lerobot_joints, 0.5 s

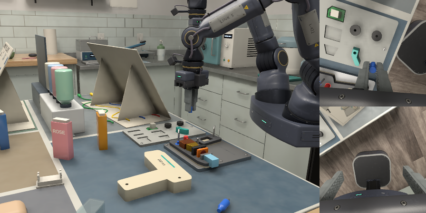R joints -29 27 6 80 -19 85 38, 444 -43 1102, 0 0 -100, 0 -100 0, 110. L joints 1 32 7 94 -28 60 -32, 494 209 936, 1 0 -100, -80 -61 -1, 12. Torso joints 495. Base. Camera 652 1169 1195, -6 -96 -26, -100 5 2
{"right_j1.pos": -28.6, "right_j2.pos": 27.5, "right_j3.pos": 6.1, "right_j4.pos": 79.6, "right_j5.pos": -19.4, "right_j6.pos": 85.1, "right_j7.pos": 38.0, "right_grip.pos": 100, "left_j1.pos": 0.6, "left_j2.pos": 31.5, "left_j3.pos": 7.0, "left_j4.pos": 93.6, "left_j5.pos": -27.9, "left_j6.pos": 59.7, "left_j7.pos": -32.2, "left_grip.pos": 11, "t1.pos": 494.6, "forward.pos": 0.0, "left.pos": 0.0, "turn_left.pos": 0.0}

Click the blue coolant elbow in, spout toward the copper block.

{"right_j1.pos": -28.6, "right_j2.pos": 27.5, "right_j3.pos": 6.1, "right_j4.pos": 79.6, "right_j5.pos": -19.4, "right_j6.pos": 85.1, "right_j7.pos": 38.0, "right_grip.pos": 100, "left_j1.pos": -2.5, "left_j2.pos": 31.6, "left_j3.pos": -7.1, "left_j4.pos": 86.1, "left_j5.pos": -18.8, "left_j6.pos": 62.2, "left_j7.pos": 16.2, "left_grip.pos": 0, "t1.pos": 494.6, "forward.pos": 0.0, "left.pos": 0.0, "turn_left.pos": 0.0}
